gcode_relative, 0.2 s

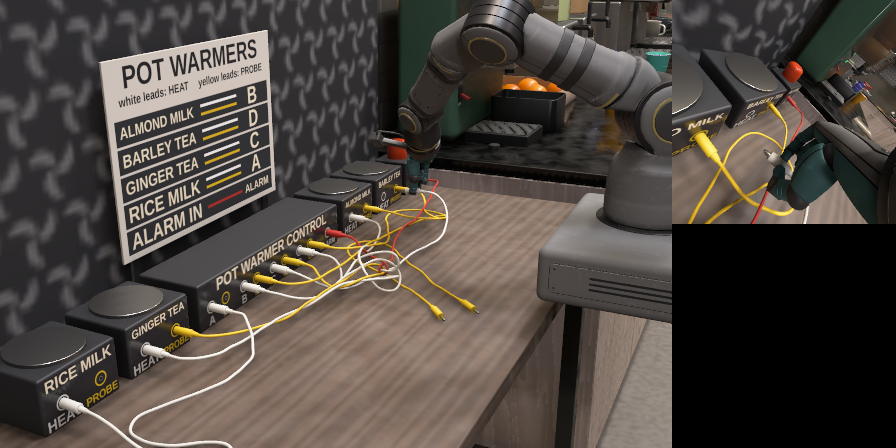R 514 -187 881, 10 2 -100, 18 -98 -1, 1, tips 15 28 90, 15 47 92, 6 37 53. Base. Camera -82 1221 1358, 46 -83 -33, -88 -48 -2

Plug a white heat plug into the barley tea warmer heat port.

G91 G1 X-3.6 Y-26.5 Z-10.5 A-0.1 B-0.3 C-5.9 S0.0
